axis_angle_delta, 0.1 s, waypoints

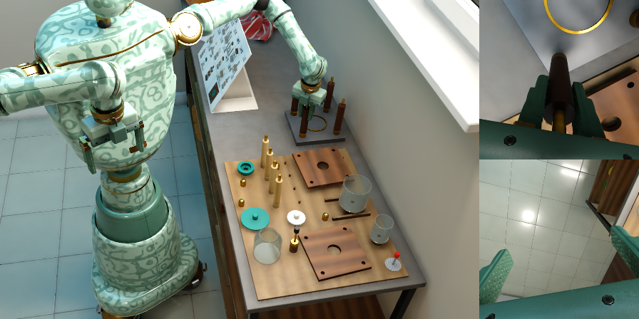R 430 -180 489, 1 0 -100, 0 100 0, 110. L 274 603 129, 0 0 -100, 94 35 0, 25. Base. Camera 1249 -489 1314, -55 45 -70, 61 79 3

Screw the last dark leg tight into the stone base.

right position: 0.0 -0.1 -0.1; rotation: 0.48 0.87 -0.07 0.4
left position: 0.0 -0.1 0.0; rotation: 0.00 0.00 -1.00 39.3; gripper: 1.5
base: 0.0 0.0 0.0
